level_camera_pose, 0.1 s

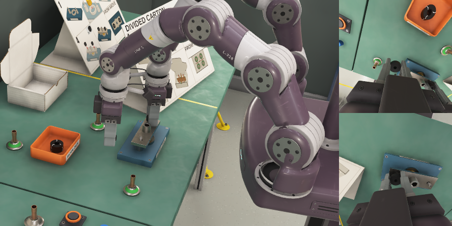R 56 884 1392, 1 100 1, 14 0 -99, 28. L -53 837 1208, 0 100 -1, -2 1 100, 28. Base. Camera 948, 6 52 85, 99 -12 0
R514721598501600501514500401028 L487709552500600499498501600028 B500500500

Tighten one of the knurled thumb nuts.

R514721598500600501514501401039 L487709552500600499498501600019
